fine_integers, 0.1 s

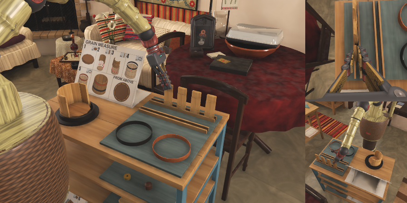R 786 -161 136, 1 -44 -90, -100 -2 0, 9. Base. Camera -274 -741 766, 72 46 -51, 53 -85 -1
78624,-16087,13569,19937,-19516,4592,894,0,0,0

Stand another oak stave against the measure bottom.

78615,-16046,13687,19945,-19531,4590,0,5,8,0
